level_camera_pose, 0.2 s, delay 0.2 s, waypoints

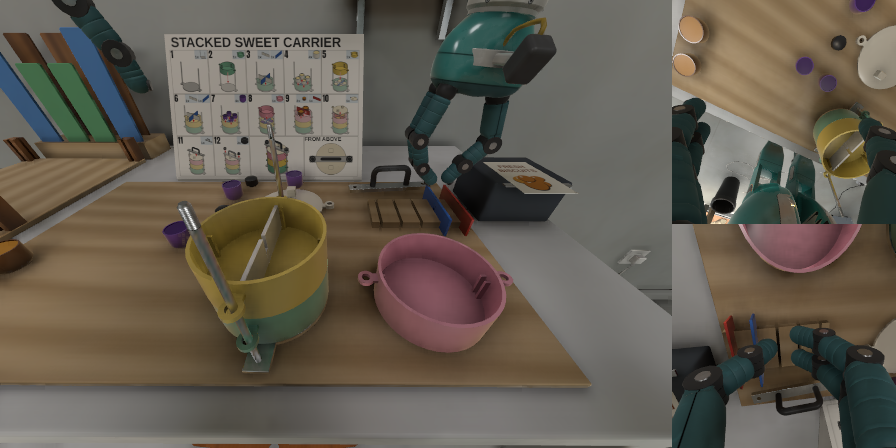R 133 119 270, -9 100 0, -100 -9 2, 11, tips 0 -14 146, 12 13 146, -12 14 147. L -248 15 208, 0 100 0, 89 0 45, 126, tips 0 75 145, 12 -74 146, -12 -74 147. Base. Head 0 37. Camera 232, 0 60 80, 100 0 0
R533530317491600500400491502011t500500500i500500500m500500500 L438504302500600500589500545126t500500500i500500500m500500500 B500500500 E500500

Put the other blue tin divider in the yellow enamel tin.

R543536324492600500400492501010 L438504302500600500590500544126
